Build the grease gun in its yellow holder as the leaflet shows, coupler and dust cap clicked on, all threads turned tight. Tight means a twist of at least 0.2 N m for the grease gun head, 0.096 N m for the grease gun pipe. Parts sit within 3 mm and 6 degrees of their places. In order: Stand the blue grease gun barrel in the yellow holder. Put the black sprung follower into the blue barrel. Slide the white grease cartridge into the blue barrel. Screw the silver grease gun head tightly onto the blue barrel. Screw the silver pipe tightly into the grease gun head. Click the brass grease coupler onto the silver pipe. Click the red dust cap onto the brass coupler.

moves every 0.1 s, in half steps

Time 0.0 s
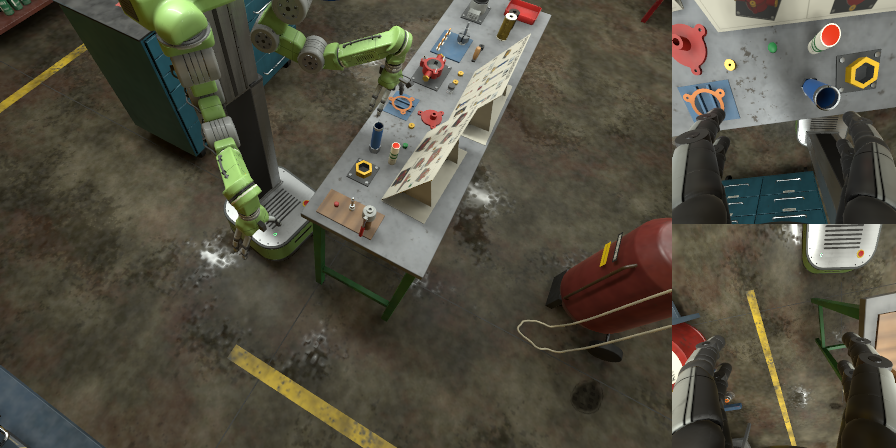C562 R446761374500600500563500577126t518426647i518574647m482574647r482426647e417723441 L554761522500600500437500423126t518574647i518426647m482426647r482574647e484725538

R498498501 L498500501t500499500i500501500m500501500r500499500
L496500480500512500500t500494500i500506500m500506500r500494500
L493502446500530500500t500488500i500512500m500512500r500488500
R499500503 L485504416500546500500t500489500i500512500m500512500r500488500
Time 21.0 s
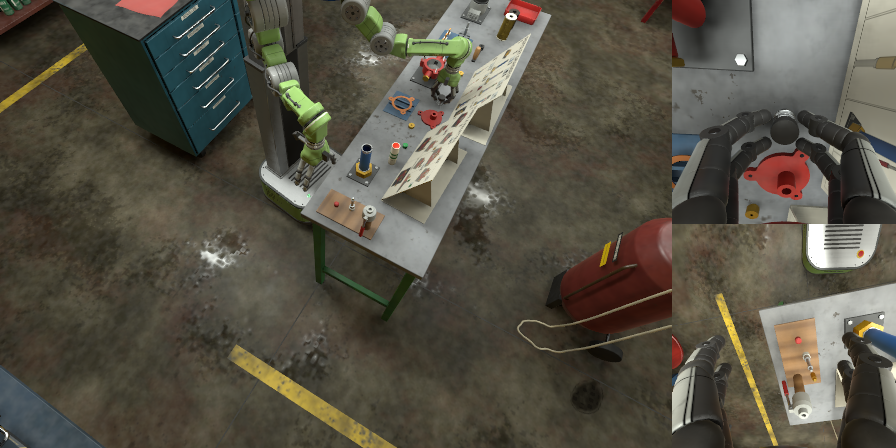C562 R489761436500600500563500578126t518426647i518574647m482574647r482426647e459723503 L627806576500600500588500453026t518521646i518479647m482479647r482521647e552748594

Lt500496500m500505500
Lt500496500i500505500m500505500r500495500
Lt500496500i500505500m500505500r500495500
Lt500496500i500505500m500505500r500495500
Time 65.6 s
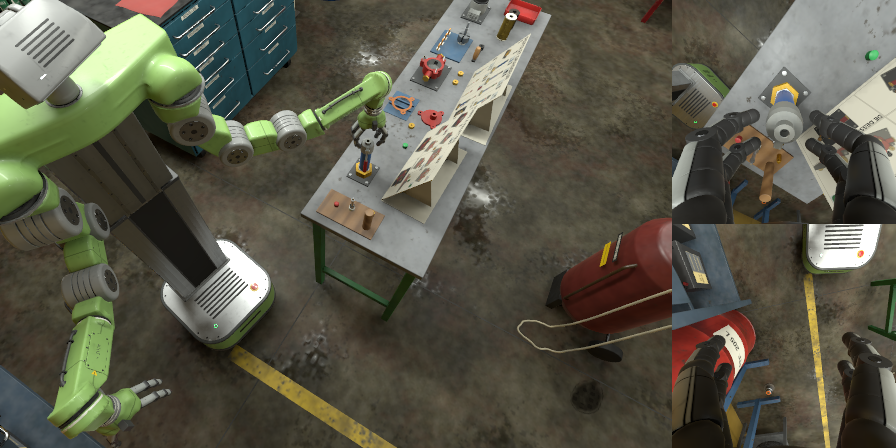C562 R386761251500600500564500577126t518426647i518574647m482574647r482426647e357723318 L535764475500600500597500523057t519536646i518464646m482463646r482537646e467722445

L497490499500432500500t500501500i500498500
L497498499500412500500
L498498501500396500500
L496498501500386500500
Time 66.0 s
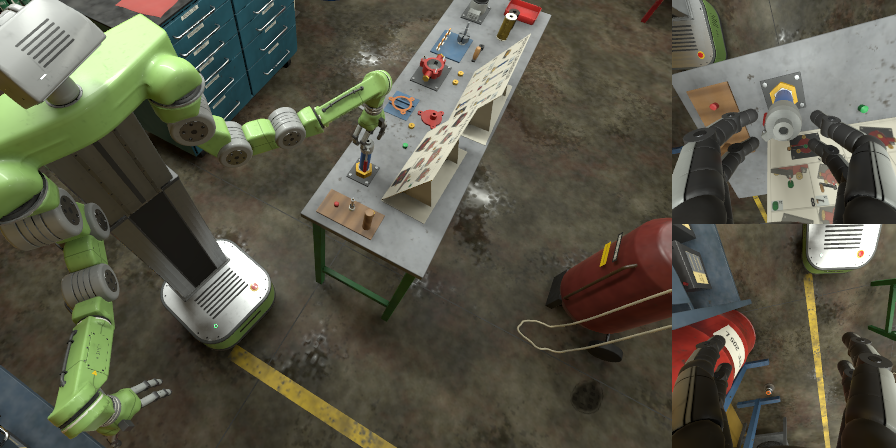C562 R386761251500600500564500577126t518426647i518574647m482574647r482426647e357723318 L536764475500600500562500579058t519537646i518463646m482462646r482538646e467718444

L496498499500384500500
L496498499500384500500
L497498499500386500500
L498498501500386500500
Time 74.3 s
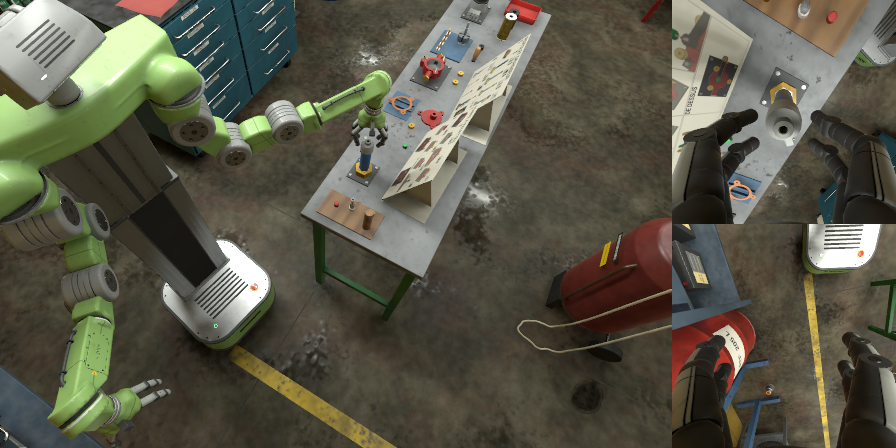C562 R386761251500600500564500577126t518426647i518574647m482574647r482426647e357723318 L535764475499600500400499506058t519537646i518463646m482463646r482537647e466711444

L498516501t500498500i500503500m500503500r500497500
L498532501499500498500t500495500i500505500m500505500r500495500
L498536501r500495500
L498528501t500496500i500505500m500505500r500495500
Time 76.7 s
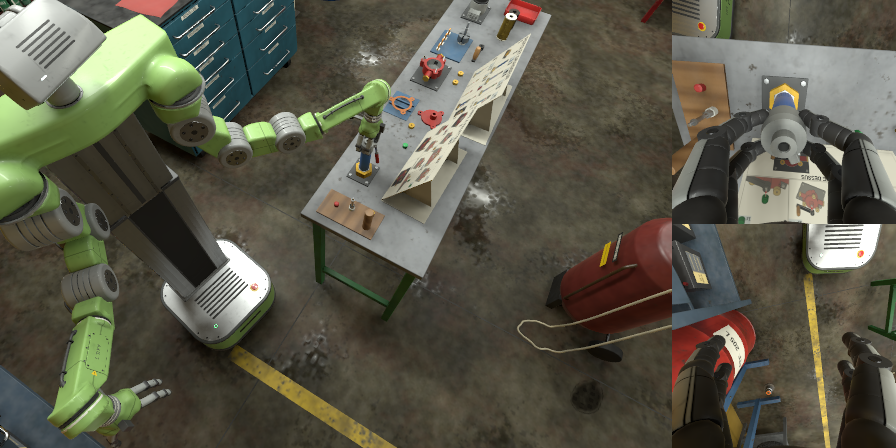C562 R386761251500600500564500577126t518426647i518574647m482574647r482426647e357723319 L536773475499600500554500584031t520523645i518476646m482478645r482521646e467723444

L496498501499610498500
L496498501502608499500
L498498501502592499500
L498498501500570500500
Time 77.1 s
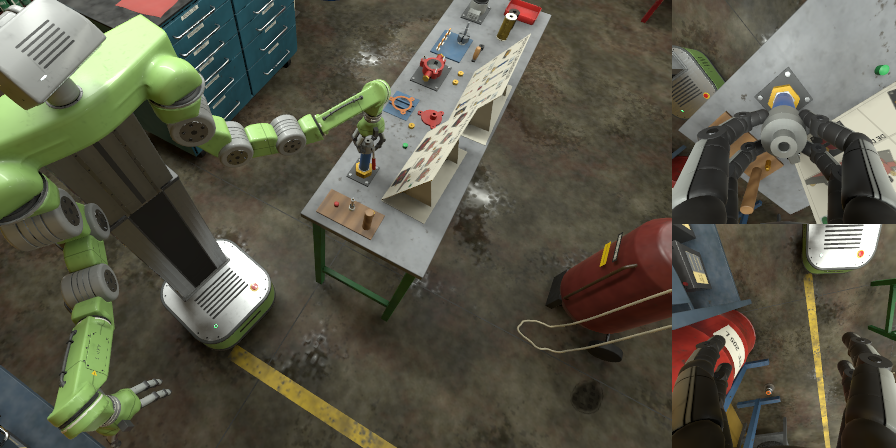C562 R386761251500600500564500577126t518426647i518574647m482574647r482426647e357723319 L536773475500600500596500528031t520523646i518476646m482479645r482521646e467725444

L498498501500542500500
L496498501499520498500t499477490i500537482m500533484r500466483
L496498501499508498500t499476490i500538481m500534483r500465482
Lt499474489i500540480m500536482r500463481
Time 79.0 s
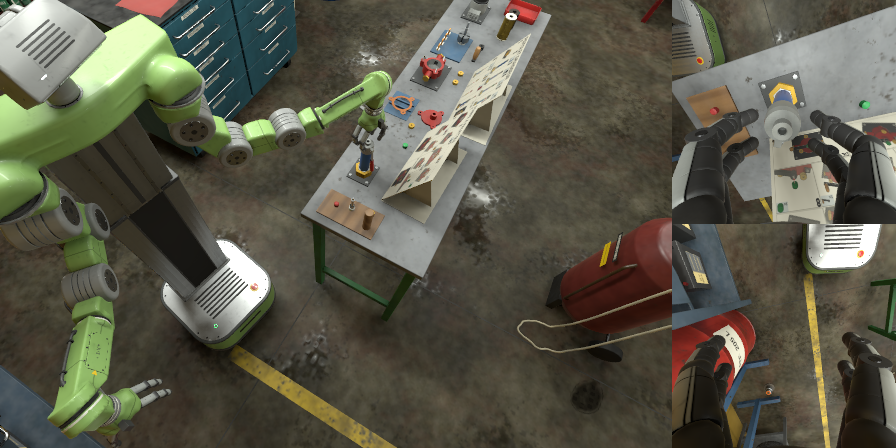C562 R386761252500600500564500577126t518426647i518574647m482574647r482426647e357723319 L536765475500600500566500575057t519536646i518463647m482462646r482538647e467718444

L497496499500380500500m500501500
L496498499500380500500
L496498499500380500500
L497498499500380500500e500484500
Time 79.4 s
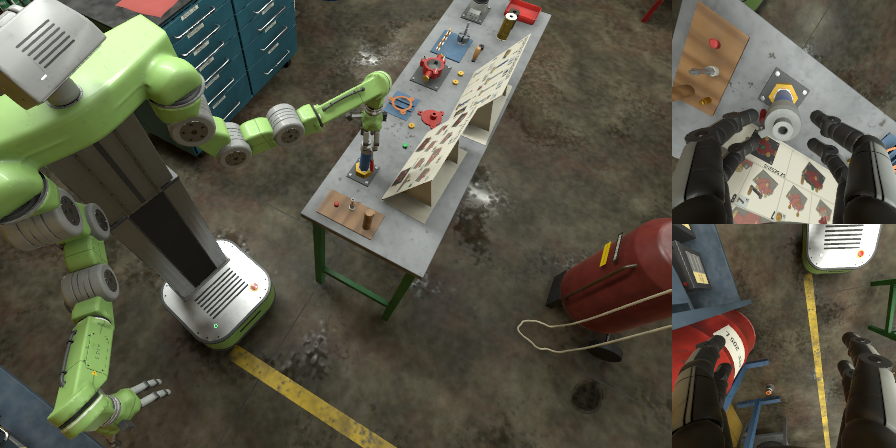C562 R386761251500600500564500577126t518426647i518574647m482574647r482426647e357723318 L536765475500600500484500599057t519536646i518463647m482462646r482537646e466713444

L498498501500380500500
L498498501500380500500e500488500
L496498501500380500500
L496498499500382500500e500496500
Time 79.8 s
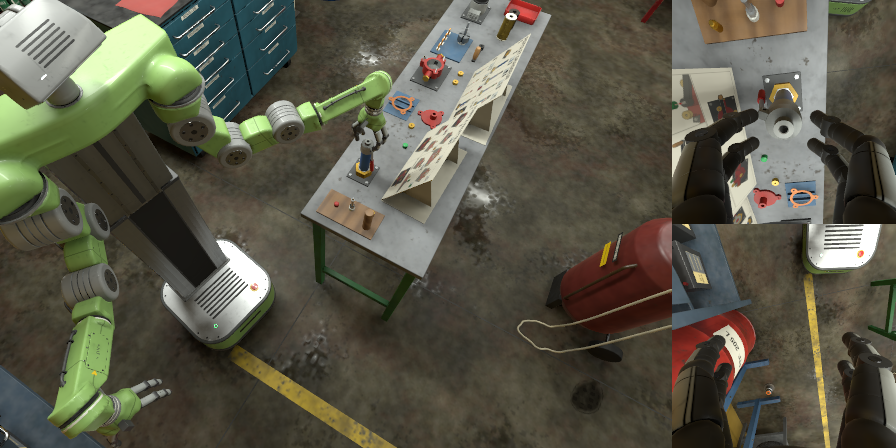C562 R386761251500600500564500577126t518426647i518574647m482574647r482426647e357723318 L536765475499600500420499560057t519536646i518463647m482463646r482537646e466710444

L497496499499384498500e500500500
L497498499499402498500e500504500
L497496499500426500500e500502500
L496498499500454500500
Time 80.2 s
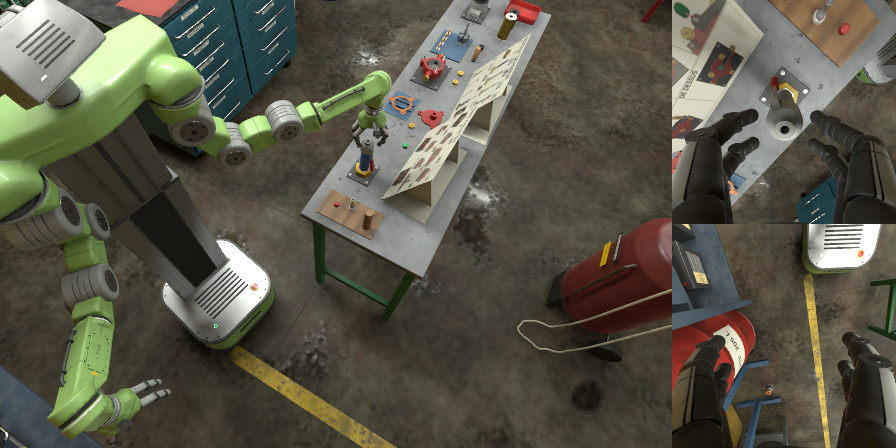C562 R386761251500600500564500577126t518426647i518574647m482574647r482426647e357723318 L536765475500600500401500483057t519536646i518463647m482463646r482537646e466711444

L498498501500476500500
hold
hold
hold
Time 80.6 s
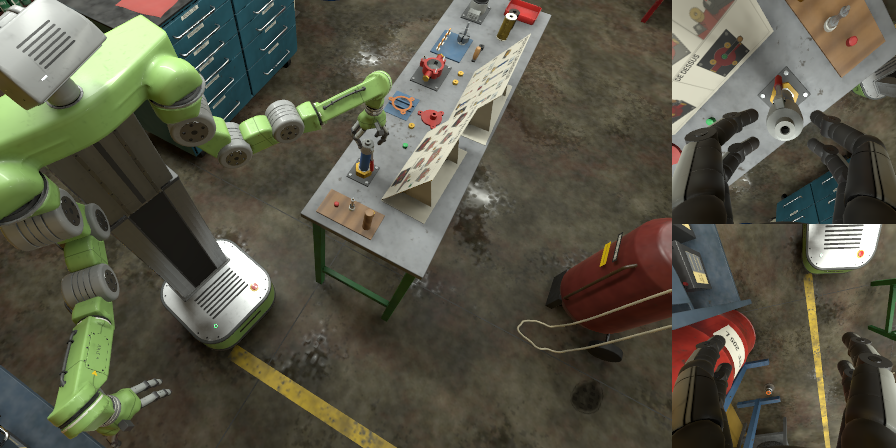C562 R386761251500600500564500577126t518426647i518574647m482574647r482426647e357723318 L536765475500600500404499473057t519536646i518463647m482463646r482537646e466710444

L496512499t500498500i500503500m500503500r500497500
L495526498499500498500t500495500i500505500m500505500r500495500
L495532498i500505500
L497528499t500496500i500505500m500505500r500495500
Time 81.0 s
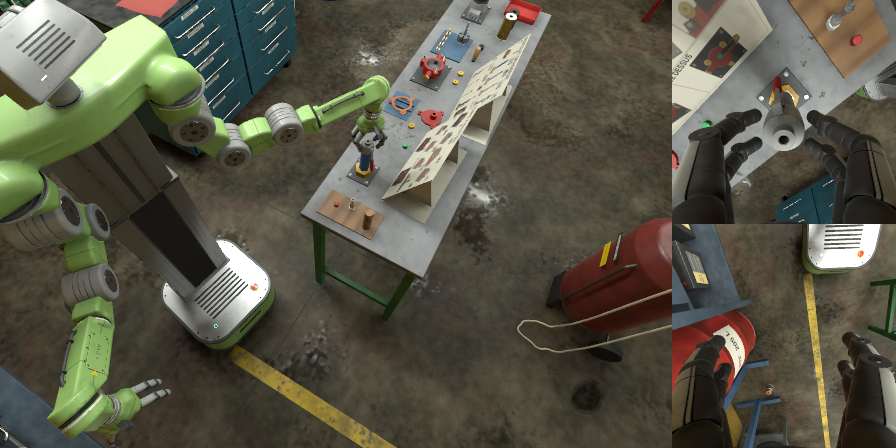C562 R386761251500600500564500577126t518426647i518574647m482574647r482426647e357723318 L535770475500600499404500472049t519532646i518467647m482467646r482533647e465713444

L498518501t500496500i500505500m500505500r500495500
Lt500496500i500505500r500495500
Lt500496500i500505500m500505500r500495500
L496498499t500496500i500505500m500505500r500495500
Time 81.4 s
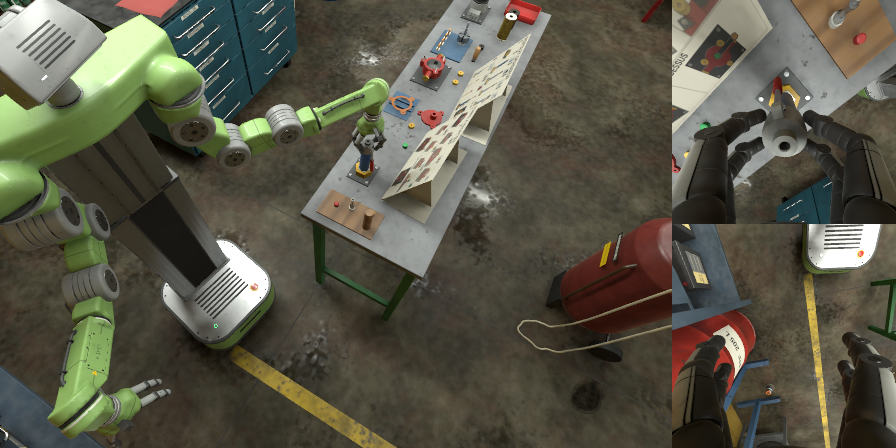C562 R386761251500600500564500577126t518426647i518574647m482574647r482426647e357723318 L536772475500600499404500473039t519528646i518473647m482472646r482527647e465714444

Lt500496500i500505500r500495500
Lt500496500i500502500m500504500r500495500
Lt500501500i500500499m500504500r500499500
L498498501500504500500t500495499i500510497m500508498r500492498
L498500501502530499500t500484495i500526491m500523492r500477492
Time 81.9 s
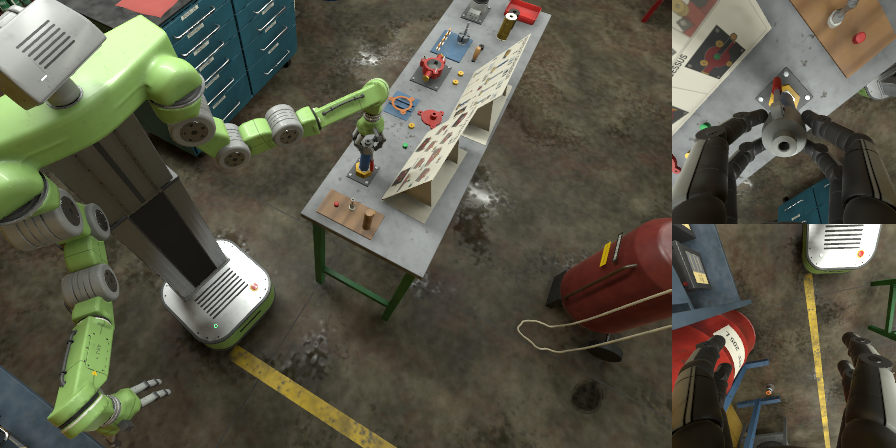C562 R386761251500600500564500577126t518426647i518574647m482574647r482426647e357723318 L536772475500600499403500476035t519526646i518475646m482476646r482524647e465714444

L497498499502560499500t500479492i500531487m500528488r500470487
L497498499500586500500i500529489m500526490
L497498499500602500500t499479492i500530487m500527488r500471487
L496498499500610500500t499477491i500534485m500531486r500468485e503522501
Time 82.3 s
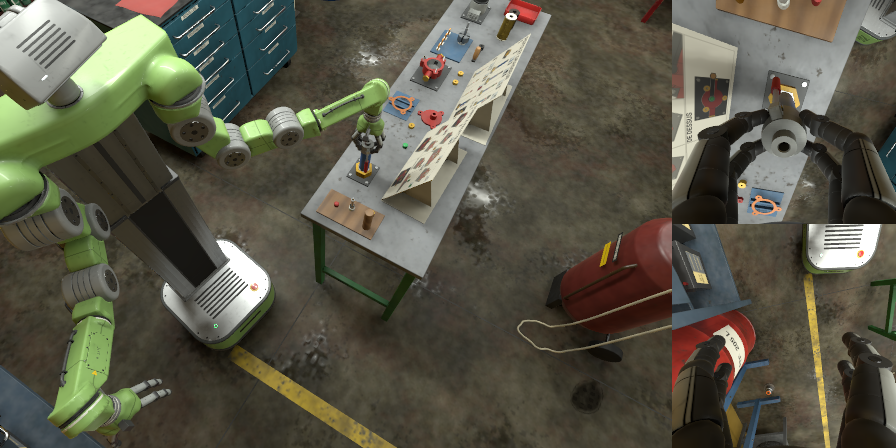C562 R386761252500600500564500577126t518426647i518574647m482574647r482426647e357723318 L536772475500600500408500539031t519524646i518477646m482477646r482522646e465717444

L496498499500612500500t499475489i500537482m500534483r500464482
L497498499500614500500t499473488i500539480m500536482r500463481
L497498499500614500500
L496498499500612500500
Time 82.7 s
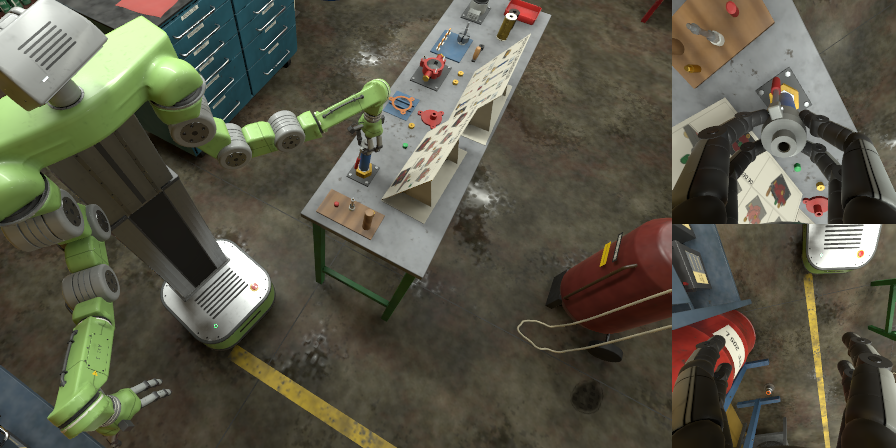C562 R386761251500600500564500577126t518426647i518574647m482574647r482426647e357724318 L536773475500600499466500594031t519523646i518477646m482478645r482522646e466721444

L496498501499612498500
L496498501499612498500
L496498499502612499500
L497500499502612499500
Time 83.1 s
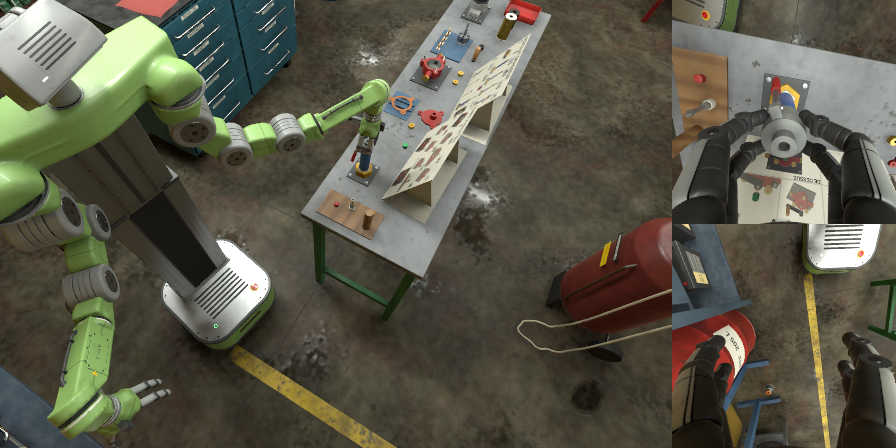C562 R386761251500600500564500577126t518426647i518574647m482574647r482426647e357724318 L536773475500600500545500589031t519523646i518477646m482478645r482522646e466724444

L498500501500612500500
L498500501500614500500
L496500501500610500500
L496500501499592498500
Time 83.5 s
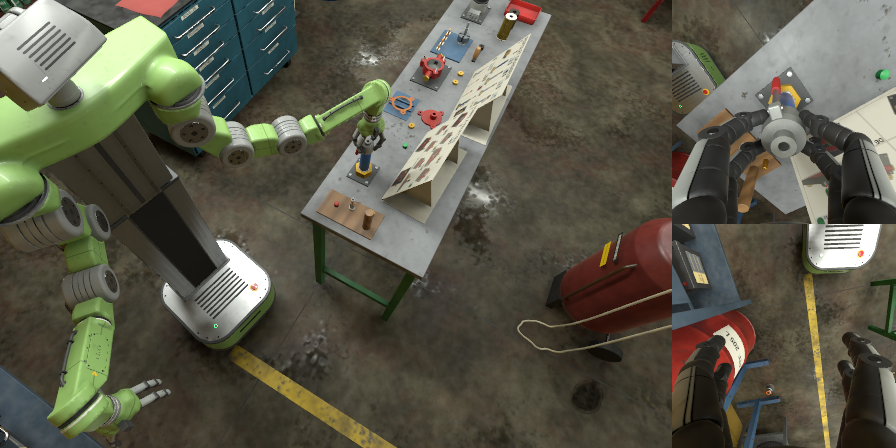C562 R386761251500600500564500577126t518426647i518574647m482574647r482426647e357724318 L536773475499600500595501530031t519523646i518477646m482478645r482522646e467727444

L496500501499570498500
L498500501500544500500
L498500501500522500500
hold
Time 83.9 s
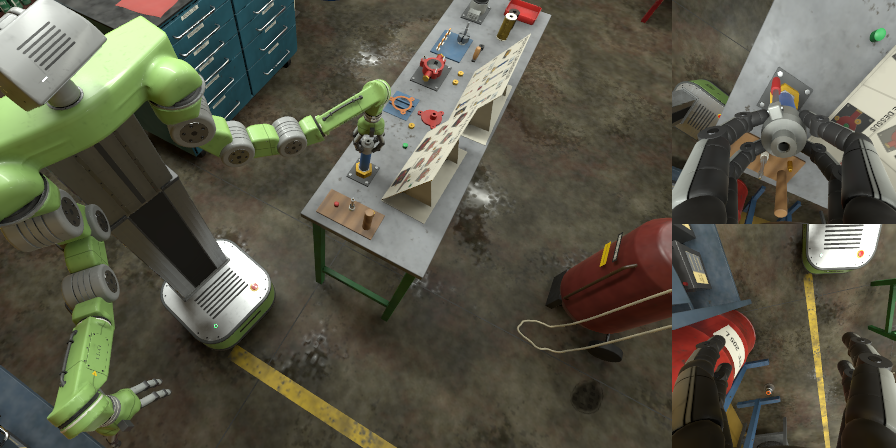C562 R386761251500600500564500577126t518426647i518574647m482574647r482426647e357724318 L536773475500600500600500502031t519523646i518477646m482478645r482522646e467728445

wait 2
L496498501t499486495i500521493m500519493r500480493
Lt500499500i500501500m500501500r500499500
L498498501t500501500i500499500m500499500r500501500
Re500498500 L497496499t500501500i500499500m500499500r500501500e502508499
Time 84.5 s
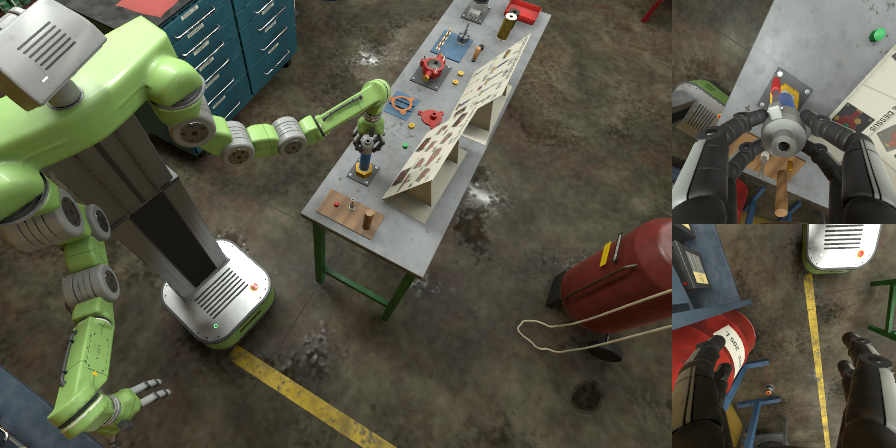C562 R386761251500600500564500577126t518426647i518574647m482574647r482426647e357724318 L536773475499600500600501502035t519525646i518474646m482475646r482524646e467728445

L497484499t500502500i500499500m500499500r500501500
L498470501t500502500i500498500m500499500r500502500
L498460501500490500500t500509500i500491500m500491500r500510500
L497458499500476500500t499511500i500488500m500487500r500514500
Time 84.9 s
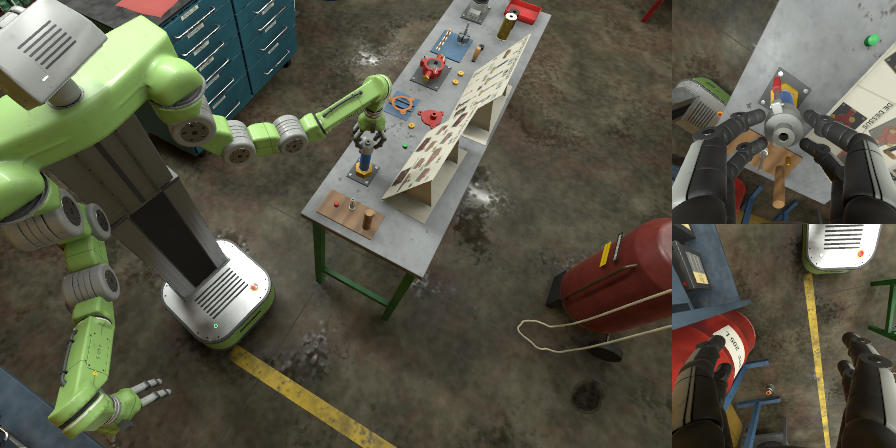C562 R386761252500600500564500577126t518426647i518574647m482574647r482426647e357723318 L536767475499600500600501507046t519531646i518470647m482471646r482530647e468726445

L496472499500456500500t499508500i500491500m500489500r500510500
L496488499500436500500m500495500
L498498501500414500500i500499500
L500500500500398500500
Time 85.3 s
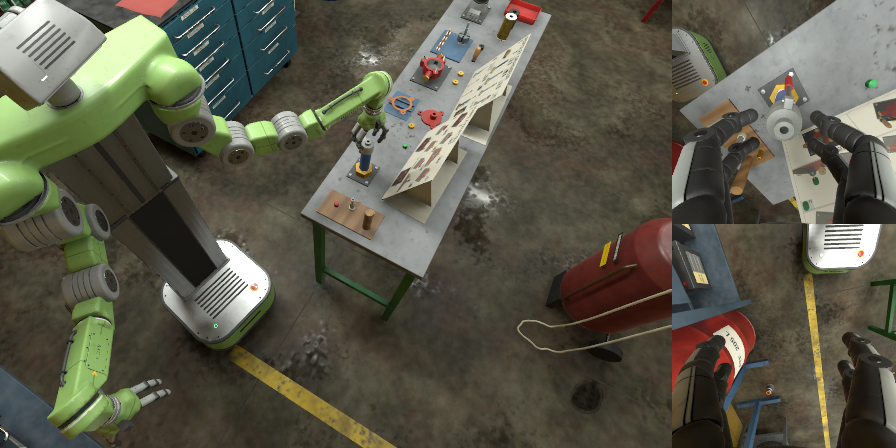C562 R386761251500600500564500577126t518426647i518574647m482574647r482426647e357723318 L536765475500600500583500556058t518536646i518463646m482463646r482537647e468722445

L498498501500392500500
L496498499500392500500
L496498499500390500500
L496498499500390500500e496486499
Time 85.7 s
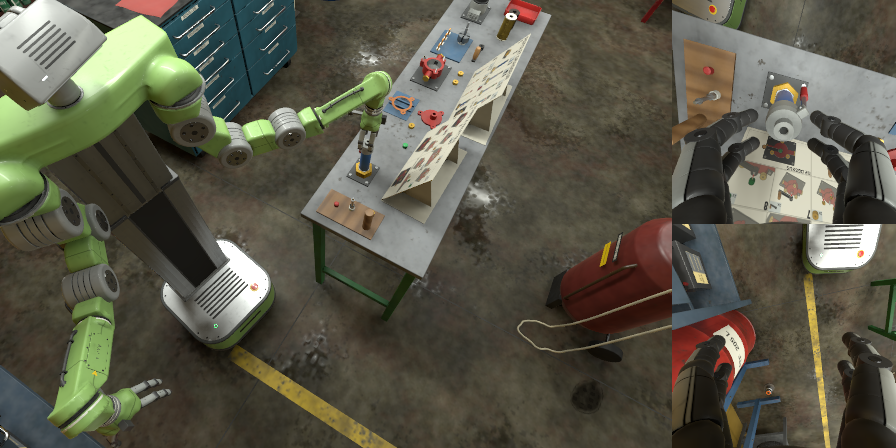C562 R386761251500600500564500577126t518426647i518574647m482574647r482426647e357723318 L536765475500600500528500596058t518536646i518463646m482463646r482537647e467718444

L498496501500390500500
L497498499500390500500
L497498499500390500500
L497498499500392500500
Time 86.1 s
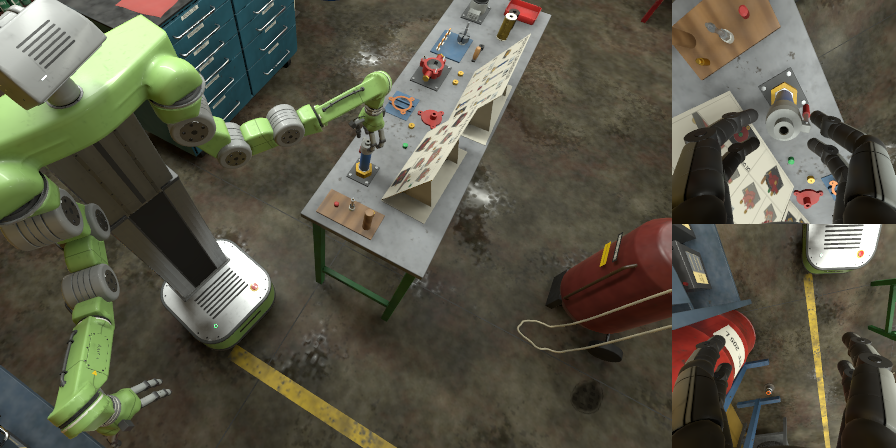C562 R386761251500600500564500577126t518426647i518574647m482574647r482426647e357723318 L536765475500600500442500581058t518536646i518463646m482463646r482537647e466715444

L498498501500392500500e497486499
L496496501500390500500
L496498499500390500500
L497498499500394500500e497490499
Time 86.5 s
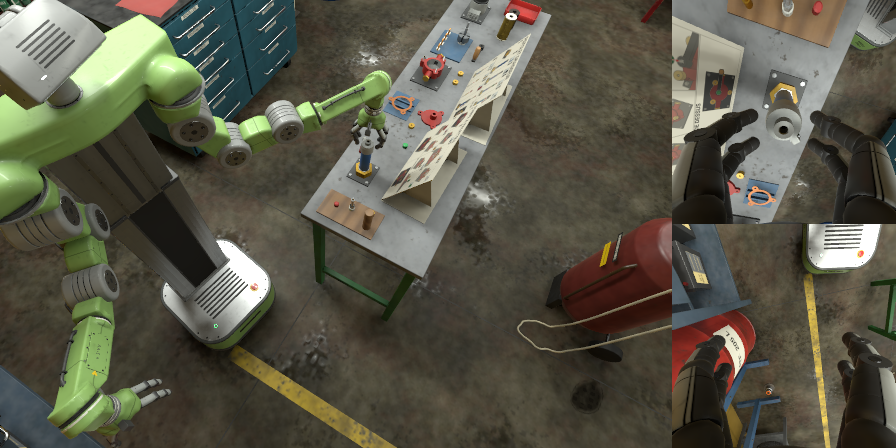C562 R386761251500600500564500577126t518426647i518574647m482574647r482426647e357723318 L535765475500600500401500515058t518536646i518463646m482463646r482537647e466711444

L497498499500410500500
L498496501499432498500e500498500
L498496501499458498500
L496498499500478500500
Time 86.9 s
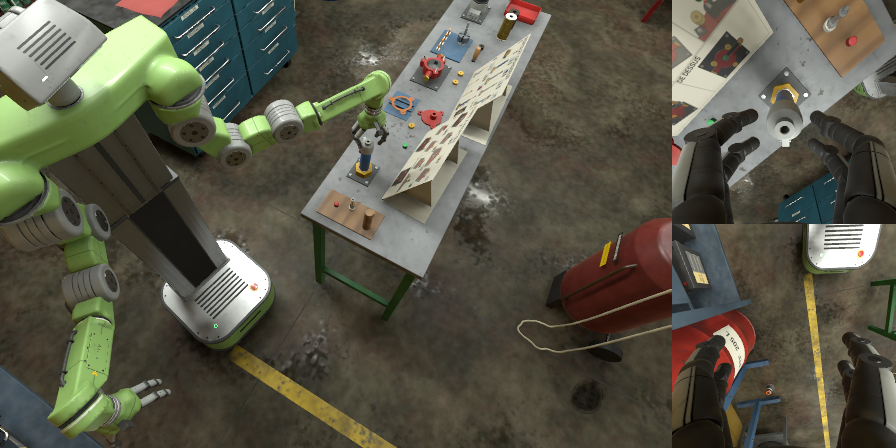C562 R386761251500600500564500577126t518426647i518574647m482574647r482426647e357723318 L536765475500600500404500472058t518536646i518463646m482463646r482537647e465710444

hold
hold
hold
L496516501t500495500i500505500m500505500r500495500
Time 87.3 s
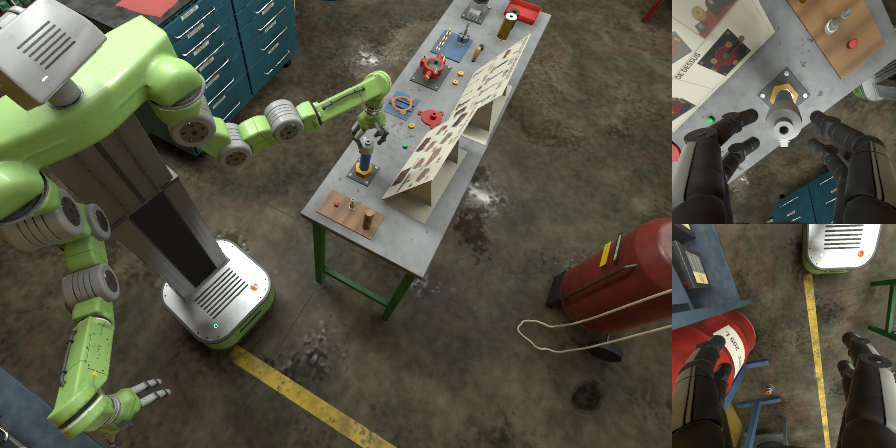C562 R386761251500600500564500577126t518426647i518574647m482574647r482426647e357723318 L536765475500600500404500470057t518536646i518463646m482463646r482537647e465710444

L496532501
L496536501i500505500r500495500
L498528501t500496500i500505500m500505500r500495500
L497516499t500496500i500505500r500495500
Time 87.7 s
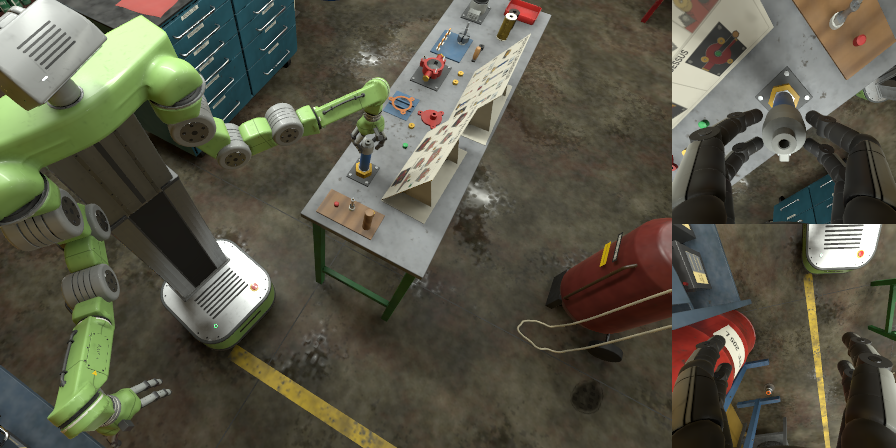C562 R386761252500600500564500577126t518426647i518574647m482574647r482426647e357723318 L535772475500600500404500470046t518530646i518469647m482469646r482531647e465713444

L496506499t500496500i500505500m500504500r500495500
L497500499t500496500i500505500m500504500r500495500
Lt500496500i500505500m500504500r500495500
Lt500496500i500505500m500504500r500495500
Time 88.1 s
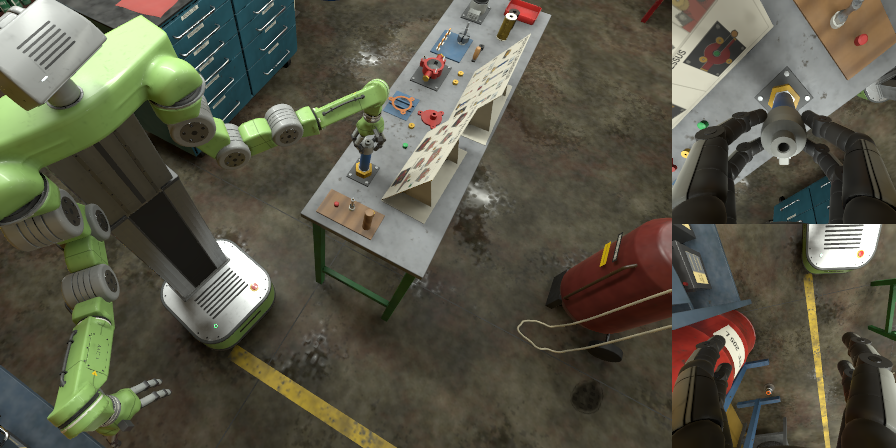C562 R386761251500600500564500577126t518426647i518574647m482574647r482426647e357723318 L535773475500600500404500471036t518526646i518474647m482474646r482525647e465714444

Lt500501500i500500499m500504500r500495500
Lm500504500r500499500
L496498501502504499500t500499500i500502499m500501500r500499499
L496498501502530499500t500489497i500517496m500514496r500484495
L497498499500562500500t500481494i500527491m500524491r500474490
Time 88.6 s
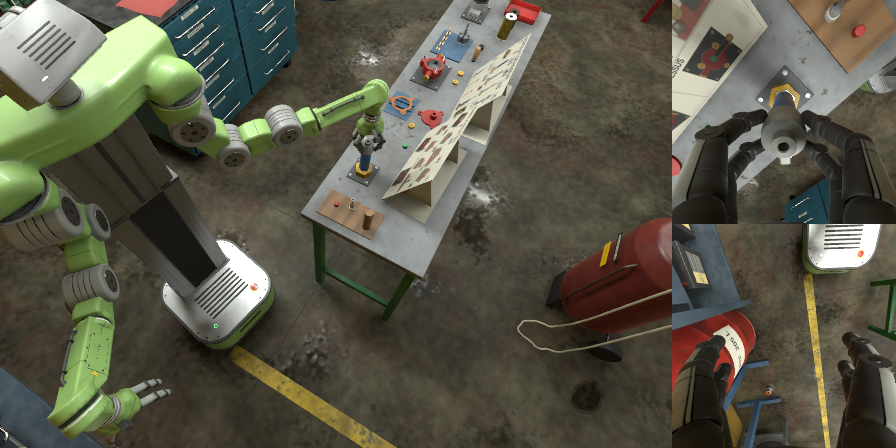C562 R386761251500600500564500577126t518426647i518574647m482574647r482426647e357723318 L535773475500600500401500485034t518525646i518475646m482477646r482523646e465715443

L497498499500590500500t500479493i500530489m500528489r500470488
Re500498500 L497498499500608500500t500479492i500532487m500528488r500470487e503524501
L496498499500616500500t499477491i500535485m500531486r500467485
L496498499500618500500t499475489i500539481m500534483r500465482
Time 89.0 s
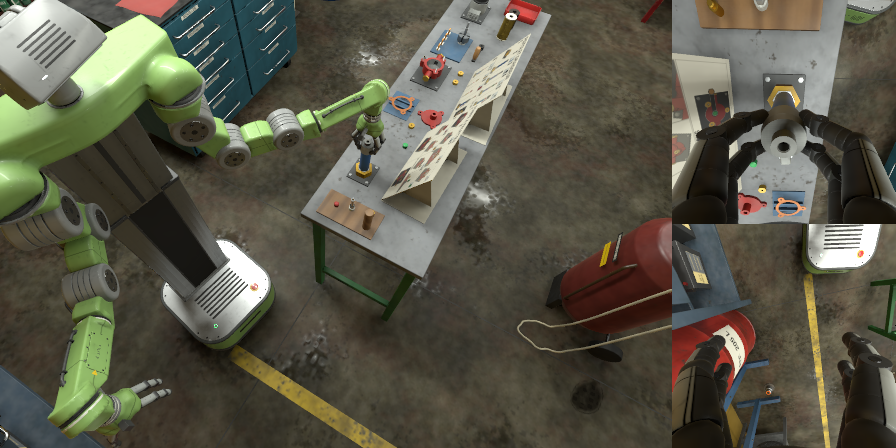C562 R386761252500600500564500577126t518426647i518574647m482574647r482426647e357723318 L535773475500600500419500558032t519523646i518475646m482478646r482521646e465719444

L496498499500618500500t499474488i500540480m500536482r500463481
L496498499500618500500m500535482
L496498499500616500500r500464481
L496498499500616500500
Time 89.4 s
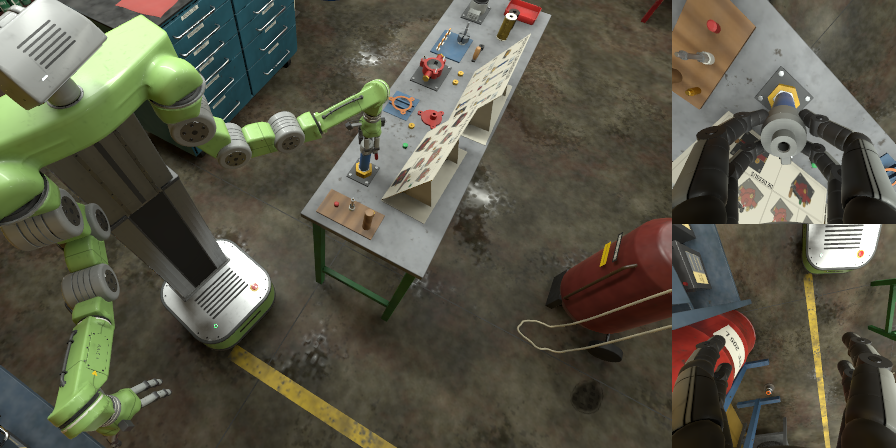C562 R386761251500600500564500577126t518426647i518574647m482574647r482426647e357723318 L536773475500600500490500600032t520523646i518475646m482479645r482521646e466722444

L496498501500618500500
L496498501500618500500
L496498501500616500500
L496500499500612500500
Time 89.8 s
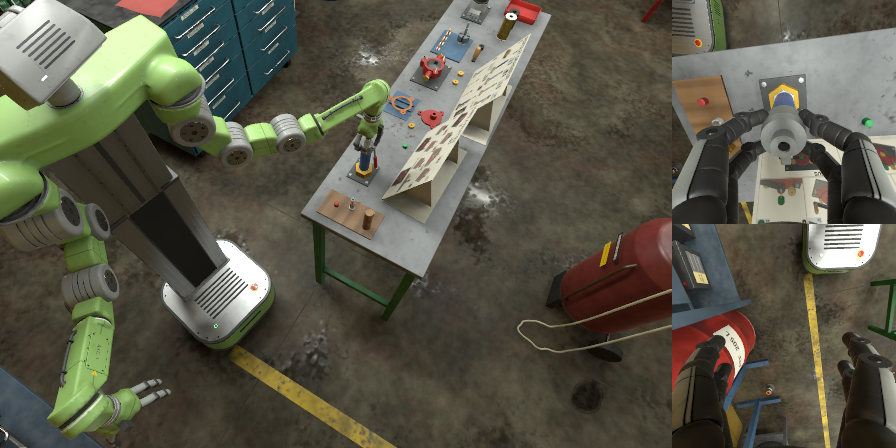C562 R386761251500600500564500577126t518426647i518574647m482574647r482426647e357723318 L536773475500600499569501573032t520523646i518475646m482479645r482521646e466725444

L496500501502596499500
L496500501500574500500
L496498501500546500500e503510501
L496498501500522500500
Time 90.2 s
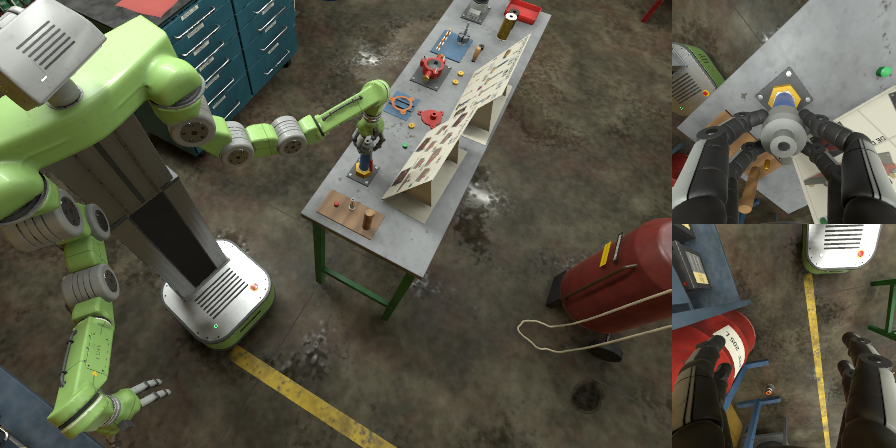C562 R386761251500600500564500577126t518426647i518574647m482574647r482426647e357723318 L535773475500600499594500534032t520523646i518475646m482479645r482521646e467727445

L496498501500508500500
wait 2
Lt499480492i501532486m501527488r501472487
Lt499493498i500512497m500510497r500490497
Lt500501500i500499500m500499500r500501500
L498494501t500501500i500499500m500499500r500501500
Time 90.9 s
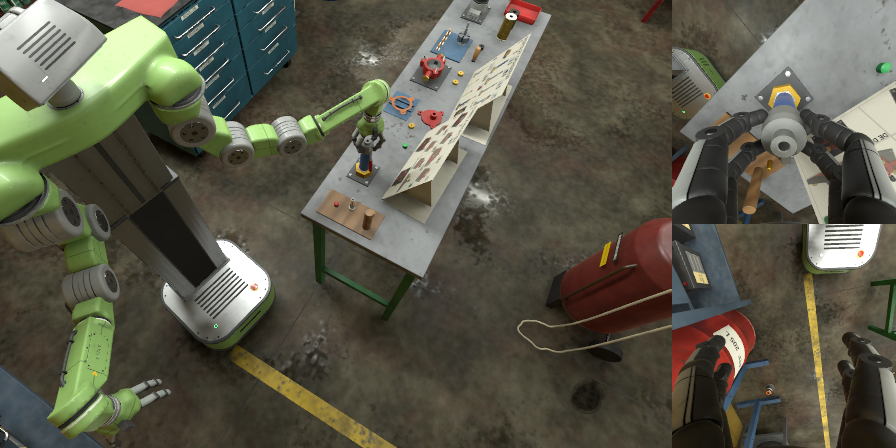C562 R386761251500600500564500577126t518426647i518574647m482574647r482426647e357723318 L535773475500600499595500532035t520525646i518474646m482477646r482523646e467727445

L498484501t500501500i500498500m500499500r500501500
L498470501500498500500t500501500m500498500r500501500
L496460499502488499500t499505500i500495500m500494500r500506500
L496458499502476499500t499513500i500489500m500487500r500514500
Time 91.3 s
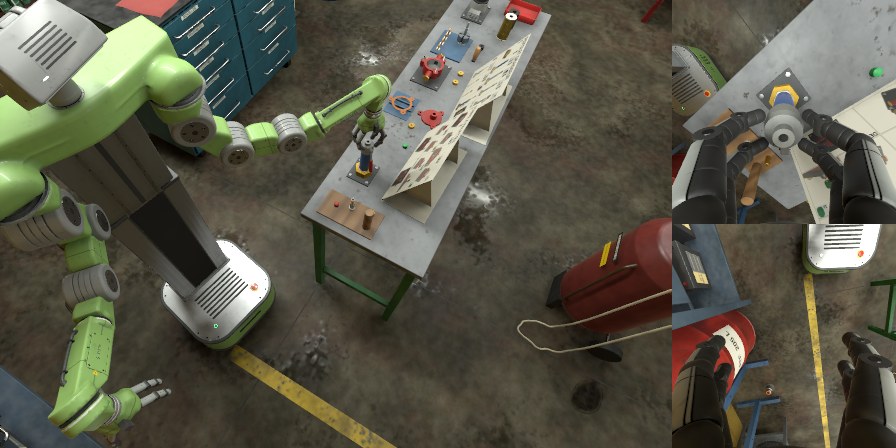C562 R386761252500600500564500577126t518426647i518574647m482574647r482426647e357723318 L535767475500600500593500537042t520528646i518470646m482473646r482527646e467725445

L497474499500454500500t499510500i500491500m500487500
L497488499498432501500m500492500r500509500
L497498499498408501500i500499500r500503500
L498498501500392500500e496488499
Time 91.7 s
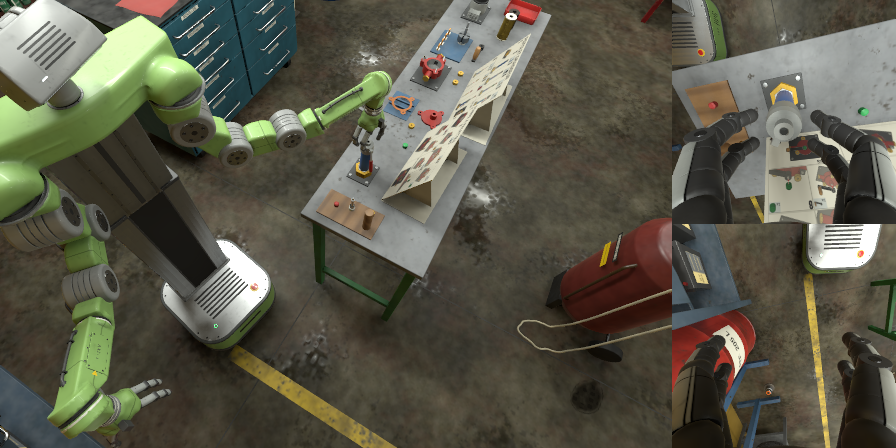C562 R386761251500600500564500577126t518426647i518574647m482574647r482426647e357723318 L535765475500600499567501574058t519537646i518463646m482463646r482537646e467720445

L498498501500386500500
L496498499500384500500
L496498499500384500500
L497498499500384500500
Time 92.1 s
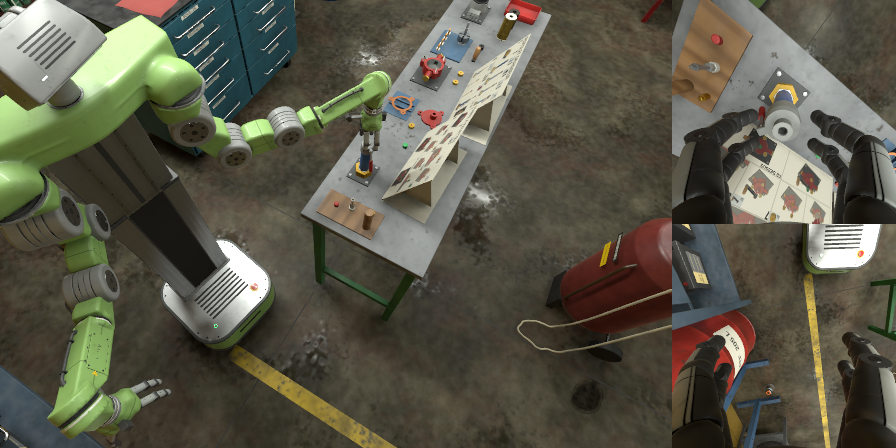C562 R386761251500600500564500577126t518426647i518574647m482574647r482426647e357723318 L535765475500600500479500598058t519537646i518463646m482463646r482537646e466717444

L497498499500384500500
L498498501500382500500e497484499
L498498501500382500500
L498498501500384500500
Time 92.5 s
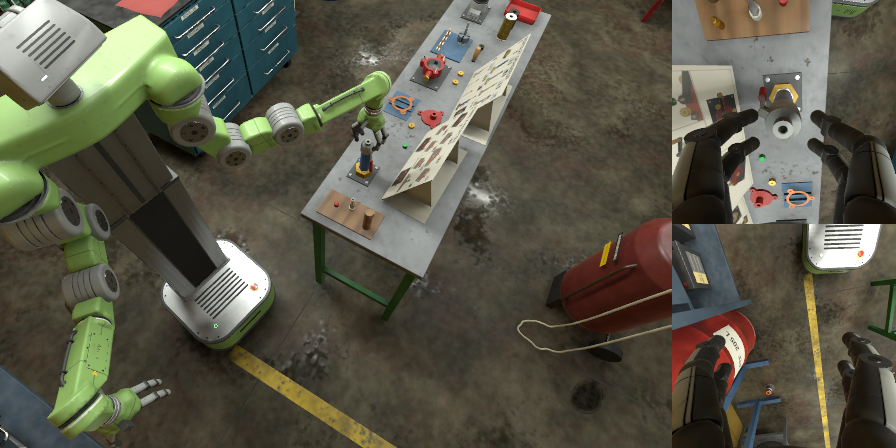C562 R386761251500600500564500577126t518426647i518574647m482574647r482426647e357723318 L536765475500600500413500549058t519537646i518463646m482463646r482537646e466713444

L496498499500384500500
L496496499500388500500e499494498
L496496499500404500500
Re502498499 L497498499500426500500e500504500
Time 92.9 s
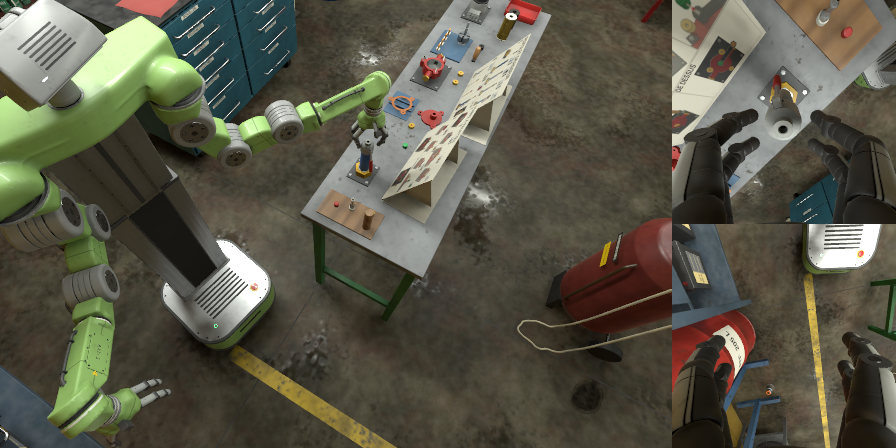C562 R386761251500600500564500577126t518426647i518574647m482574647r482426647e357724318 L535765475500600500403500476058t519537646i518463646m482463646r482537646e465711444

L498498501499454498500
L497498499499478498500e500508500
hold
L497498499
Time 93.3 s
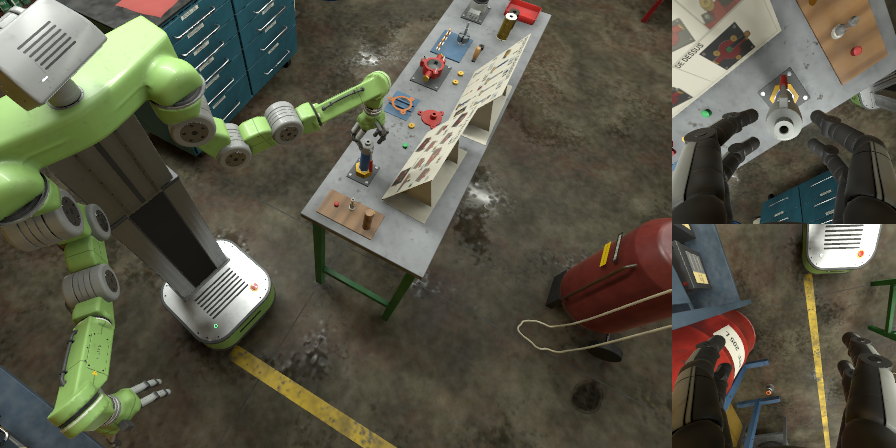C562 R386761251500600500564500577126t518426647i518574647m482574647r482426647e357723318 L535765475500600500408500462058t519537646i518463646m482463646r482537646e465712444

hold
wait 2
L498514501501500502500t499496500i500505500m500505500r500495500
L498530501
L497534499t500496500i500505500
